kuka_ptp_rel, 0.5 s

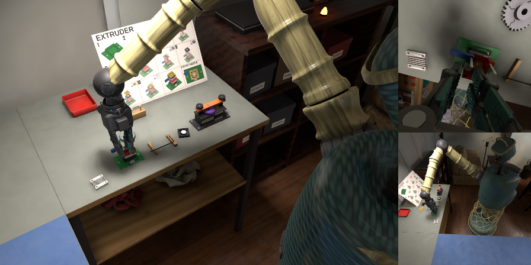R joints 139 28 17 105 -34 -51 -116, 708 -262 79, -12 11 -99, -66 -75 -1, 20. Torso joints 557. Base. Camera 293 447 895, 17 -71 -68, -97 -26 2

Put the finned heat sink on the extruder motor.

PTP_REL {A1 1.44, A2 -0.06, A3 0.00, A4 0.15, A5 0.31, A6 -0.95, A7 0.31}
